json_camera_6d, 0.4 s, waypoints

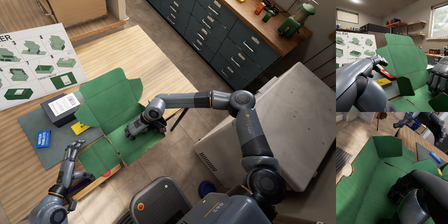R -155 117 835, -9 40 91, -90 36 -24, 40, tips 16 19 123, 26 75 124, 6 75 124, -15 75 121. L -335 201 683, 43 -17 89, 27 96 5, 96, tips 17 36 107, 32 -130 107, 6 -131 108, -20 -127 107. Base. Camera 1645, 20 -40 -89
{"right": {"position": [-0.155, 0.117, 0.835], "rotation": [0.429, 0.842, -0.326, -0.899, 0.364, -0.244], "gripper": 0.040, "thumb": [0.016, 0.019, 0.123], "index": [0.026, 0.075, 0.124], "middle": [0.006, 0.075, 0.124], "ring": [-0.015, 0.075, 0.121]}, "left": {"position": [-0.335, 0.201, 0.683], "rotation": [0.862, -0.216, -0.458, 0.270, 0.961, 0.055], "gripper": 0.096, "thumb": [0.017, 0.036, 0.107], "index": [0.032, -0.130, 0.107], "middle": [0.006, -0.131, 0.108], "ring": [-0.020, -0.127, 0.107]}, "base": [0.000, 0.000, 0.000]}

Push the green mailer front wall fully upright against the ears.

{"right": {"position": [-0.155, 0.122, 0.844], "rotation": [0.434, 0.833, -0.343, -0.899, 0.376, -0.224], "gripper": 0.049, "thumb": [0.016, 0.018, 0.123], "index": [0.026, 0.075, 0.124], "middle": [0.006, 0.093, 0.128], "ring": [-0.015, 0.075, 0.121]}, "left": {"position": [-0.315, 0.175, 0.683], "rotation": [0.765, -0.294, -0.573, 0.364, 0.931, 0.008], "gripper": 0.096, "thumb": [0.017, 0.034, 0.108], "index": [0.032, -0.127, 0.109], "middle": [0.006, -0.128, 0.110], "ring": [-0.020, -0.128, 0.106]}, "base": [0.000, 0.000, -0.001]}
